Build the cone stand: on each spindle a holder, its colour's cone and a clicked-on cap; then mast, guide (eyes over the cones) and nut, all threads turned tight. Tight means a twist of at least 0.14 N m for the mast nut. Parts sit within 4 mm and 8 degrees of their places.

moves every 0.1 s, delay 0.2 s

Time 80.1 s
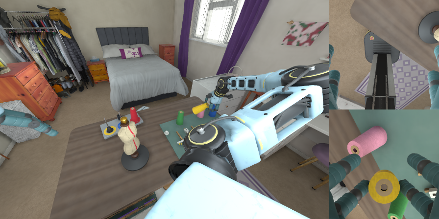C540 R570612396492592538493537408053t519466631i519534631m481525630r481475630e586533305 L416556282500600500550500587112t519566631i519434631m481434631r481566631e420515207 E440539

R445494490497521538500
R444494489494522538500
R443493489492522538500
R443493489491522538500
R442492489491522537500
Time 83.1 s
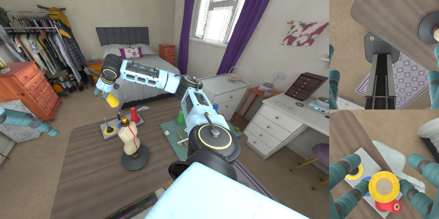C540 R415575375442573536520470593053t519466631i519534631m481525630r481475630e524557351 L416556282500600500550500587112t519566631i519434631m481434631r481566631e421515207 E440539

R479545501491502504500
R490552502
R499541502
R503524502
hold
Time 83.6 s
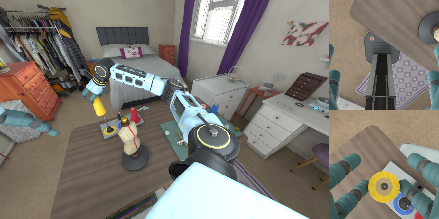C540 R401585375437576517526500596053t519466631i519534631m481525630r481475630e512561349 L416556282500600500550500587112t519566631i519434631m481434631r481566631e421514207 E440539

hold
hold
hold
R503515501500500499500
R504529501
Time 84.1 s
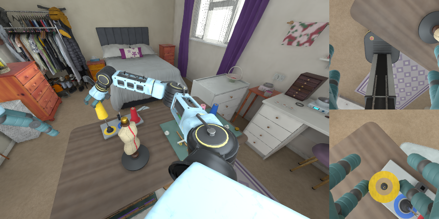C540 R401591375437576517527500596053t519466631i519534631m481525630r481475630e513564349 L416556282500600500550500587112t519566631i519434631m481434631r481566631e421515207 E440539

R504543500
R504548500e490514496
R503550500
R503548500
R503539500
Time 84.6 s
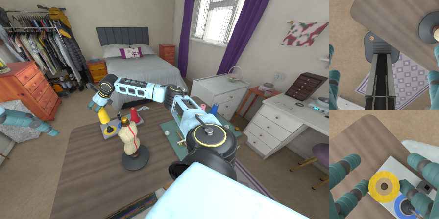C540 R401603375438576517527500596053t519466631i519534631m481525630r481475630e513567349 L416556282500600500550500587112t519566631i519434631m481434631r481566631e421515207 E440539

R503528499500500500500
R503520500
R503518500
R503517500
R503516499
